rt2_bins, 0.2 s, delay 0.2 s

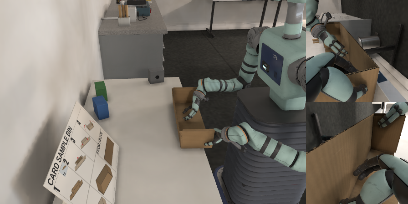R 448 -109 746, 71 -3 -70, 6 100 2, 49, tips 13 8 104, 18 69 105, 3 71 105. L 400 133 761, 70 -5 -71, 6 100 -2, 4, tips 14 -31 101, 17 -47 102, 4 -48 102. Base. Camera 695 954 1511, -6 -84 -53, -100 7 -1

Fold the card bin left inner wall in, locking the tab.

0 128 128 128 128 128 128 81 128 128 128 128 128 128 128 128 128 128 130 128 128 128 128 255 128 128 128 128 129 127 128 130 127 128 128 128
